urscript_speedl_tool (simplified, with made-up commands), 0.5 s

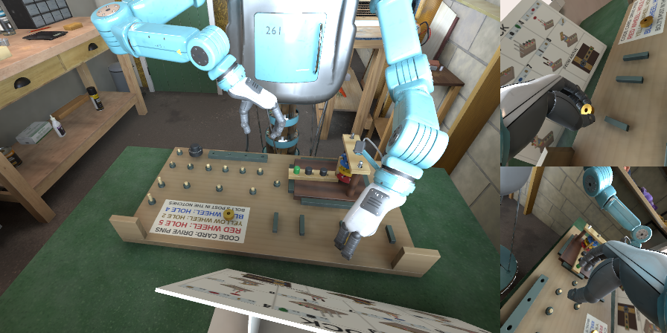R 17 351 531, 0 100 0, 97 0 -23, 52, tips 15 13 124, 24 80 125, 7 80 125. L 188 453 274, 0 100 0, 69 0 73, 17, tips 15 -31 124, 24 -63 125, 5 -64 125. Base. Camera 1306, -2 66 75, 100 3 0

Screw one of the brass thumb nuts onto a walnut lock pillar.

right: speedl(in_tool([0.000, 0.000, 0.000, 0.00, 0.00, 0.00]), a=5)
right: rq_move(116)
right: set_thumb([0.000, 0.000, 0.000])
right: set_index([0.000, 0.000, 0.000])
right: set_middle([0.000, 0.000, 0.000])
left: speedl(in_tool([0.038, 0.069, -0.160, -0.01, 0.06, 0.02]), a=5)
left: rq_move(247)
left: set_thumb([-0.002, 0.012, 0.006])
left: set_index([0.001, -0.009, 0.002])
left: set_middle([0.001, -0.006, 0.003])
set_base([0.000, 0.000, 0.000])
